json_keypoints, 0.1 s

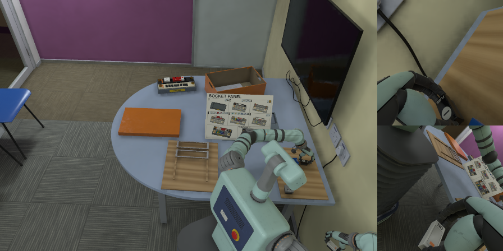R 380 -220 132, 0 0 -100, -17 99 0, 38, tips 12 13 104, 20 63 105, 5 63 105. L 671 267 38, -1 0 -100, -77 64 1, 38, tips 13 -14 104, 19 -65 105, 5 -65 105. Base. Camera -473 -503 1419, 31 66 -68, 91 -42 2
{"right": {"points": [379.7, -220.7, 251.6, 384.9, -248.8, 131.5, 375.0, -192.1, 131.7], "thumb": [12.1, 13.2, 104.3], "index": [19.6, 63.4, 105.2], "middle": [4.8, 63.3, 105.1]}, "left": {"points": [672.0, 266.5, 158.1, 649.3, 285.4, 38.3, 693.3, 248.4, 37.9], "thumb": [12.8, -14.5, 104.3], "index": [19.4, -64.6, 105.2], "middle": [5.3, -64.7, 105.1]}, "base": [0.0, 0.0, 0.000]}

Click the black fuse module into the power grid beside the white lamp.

{"right": {"points": [379.8, -220.6, 251.6, 383.7, -241.3, 131.6, 376.4, -199.3, 131.6], "thumb": [15.2, 50.2, 90.4], "index": [17.7, 43.9, 100.1], "middle": [4.4, 43.8, 98.0]}, "left": {"points": [672.0, 265.8, 173.8, 655.0, 280.1, 53.9, 687.8, 252.5, 53.6], "thumb": [16.0, -50.9, 90.2], "index": [17.8, -44.6, 100.3], "middle": [4.6, -44.7, 98.1]}}
